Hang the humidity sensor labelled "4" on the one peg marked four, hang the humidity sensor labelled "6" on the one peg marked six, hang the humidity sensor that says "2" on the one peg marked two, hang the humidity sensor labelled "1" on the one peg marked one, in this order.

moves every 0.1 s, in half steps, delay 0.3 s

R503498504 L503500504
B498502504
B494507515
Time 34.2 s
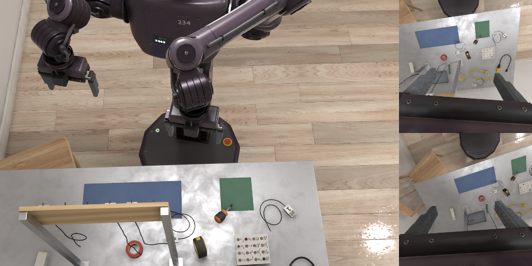C563 R414761418500600500598500482110e385694489 L494761383500600500598500482110e547691441

R505498503 L505498503 B488513529
B482519543
B477524555
B473528564
B470531570
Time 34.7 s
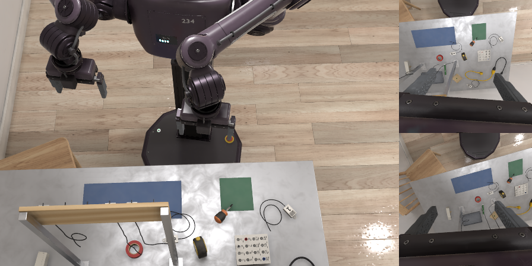C563 R425761415501600500600499490110e392694485 L508761387501600500600499490110e558691450

B469532572
B470531571
B471529567
B474526561
B479522551
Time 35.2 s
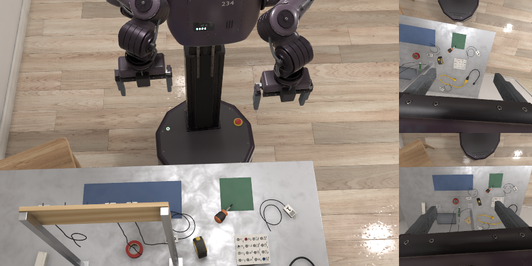C563 R470761418500600500599500516110e418694476 L558761413500600500599500516110e588691485

B484517540
B489511526
B495505511
hold
hold
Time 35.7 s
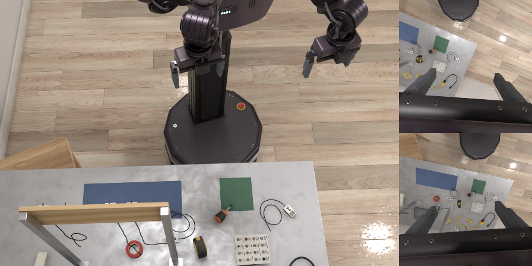C563 R498760427500600500594500534110e437694473 L585761437500600500594500534110e601691512

hold
hold
hold
hold
R503504504 L503504504
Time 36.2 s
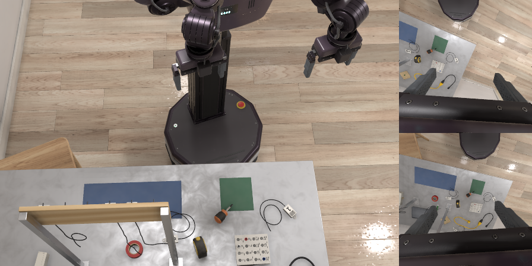C563 R497761425500600500594500534110e437694473 L584761435500600500594500534110e601691513

R500514500e505514495 L498514500e497516492
R498526498e506526497 L498526498e495528495
R498536500e506536497 L498536500e495538495
R498542502e503540495 L501542504e501542496
R501550506e499544492 L501550506e507546493
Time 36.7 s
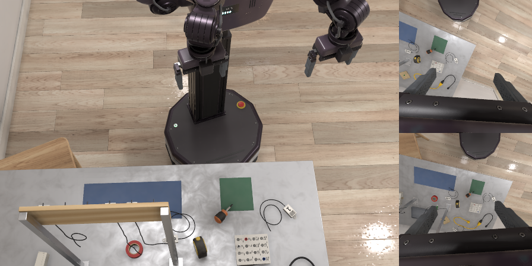C563 R498764426500600500594500534110e437697473 L584764436500600500594500534110e602694513

R501546506e501542494 L501546506e503544493
R501538504e503540495 L501540504e497542494
R500538502e506540497 L500538502e497542494
R501540504e506540497 L500540502e497542494
R501540504e506540497 L498542502e497542494
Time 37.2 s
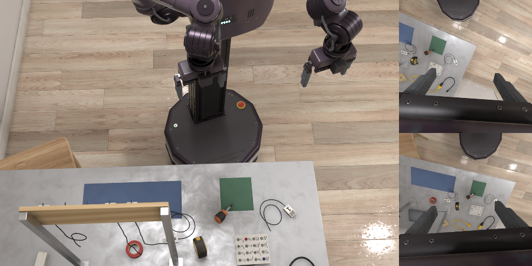C563 R498777426500600500594500534110e436709473 L584777436500600500594500534110e603706512

R501538504e506540497 L499538504e497542494
R500538502e506540497 L501538504e497542494
R500540502e504540497 L501540504e497542496
R501540504e503540495 L501542504e497542494
R501540504e503540495 L501540504e499542494
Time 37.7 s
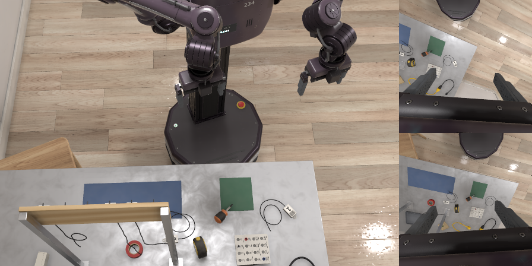C563 R498788426500600500594500534110e437720473 L584788436500600500594500534110e603717512

R500538502e504540497 L500538502e499542494
R498536502e506540497 L500536502e495540495
R499538504e506540497 L501538504e495540497
R501540504e504540497 L501540504e497542496
R501542504e504540497 L501542504e499544494
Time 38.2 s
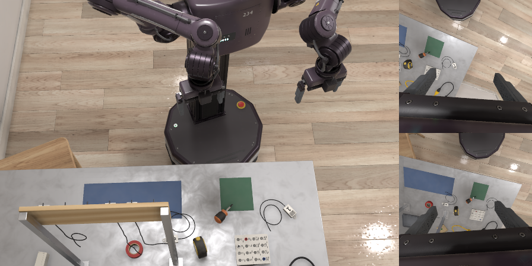C563 R498799426500600500594500534110e437731473 L584799436500600500594500534110e603729512

R500538502e506540497 L500538502e497542494
R500530502e508536501 L500530502e491538495
R500518502e509528503 L500520502e489530498
R501508504
hold
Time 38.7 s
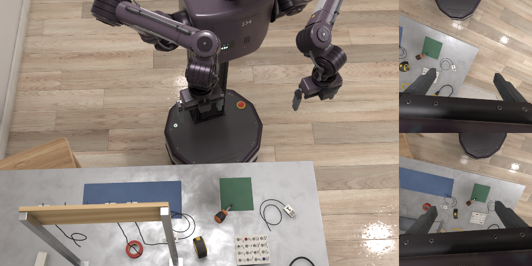C563 R498810426500600500594500534110e437742473 L584810436500600500594500534110e602740512

L499500504
hold
hold
R490508491496492501500
R482516479490484500495
